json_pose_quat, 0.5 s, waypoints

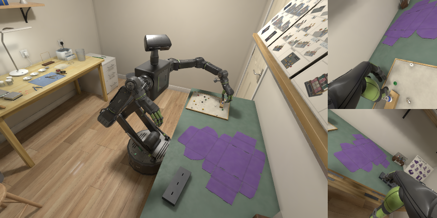R 256 -441 251, 0 0 -100, 100 0 0, 96, tips 15 -12 123, 21 106 124, 4 106 125, -13 107 122, -28 104 102. L 589 239 103, 0 0 -100, -86 50 0, 19, tips 15 -30 124, 24 -63 125, 6 -66 125, -10 -40 65, -21 -39 58. Base. Camera 588 -1036 835, -32 73 -60, 89 45 6
{"right": {"position": [0.256, -0.441, 0.251], "rotation": [0.001, -0.707, -0.707, 0.000], "gripper": 0.096, "thumb": [0.015, -0.012, 0.123], "index": [0.021, 0.106, 0.124], "middle": [0.004, 0.106, 0.125], "ring": [-0.013, 0.107, 0.122], "little": [-0.028, 0.104, 0.102]}, "left": {"position": [0.589, 0.239, 0.103], "rotation": [0.002, -0.499, 0.867, 0.000], "gripper": 0.019, "thumb": [0.015, -0.030, 0.124], "index": [0.024, -0.063, 0.125], "middle": [0.006, -0.066, 0.125], "ring": [-0.010, -0.040, 0.065], "little": [-0.021, -0.039, 0.058]}, "base": [0.000, 0.000, 0.000]}

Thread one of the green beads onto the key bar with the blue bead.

{"left": {"position": [0.592, 0.226, 0.088], "rotation": [0.002, -0.567, 0.824, 0.001], "gripper": 0.023, "thumb": [0.015, -0.028, 0.125], "index": [0.024, -0.065, 0.125], "ring": [-0.010, -0.041, 0.066], "little": [-0.021, -0.039, 0.060]}}
